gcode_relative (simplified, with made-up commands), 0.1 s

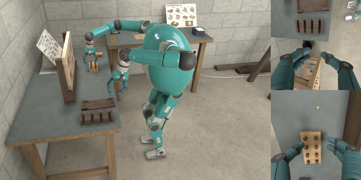R 537 -333 847, 5 -1 -100, 100 1 5, 61, tips 0 -40 145, 12 39 147, -12 39 147. L 398 401 1020, 28 0 -96, -96 3 -28, 27, tips 0 23 146, 12 -22 147, -12 -22 147. Base. Camera 481 1363 1703, -16 -80 -57, -98 19 1

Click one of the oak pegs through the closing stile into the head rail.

T1 G91 G1 X-1.0 Y-1.8 Z-2.1 A0.1 B0.8 C-0.2 S61.9
T2 G91 G1 X0.0 Y0.0 Z0.0 A0.0 B0.0 C0.0 S27.8
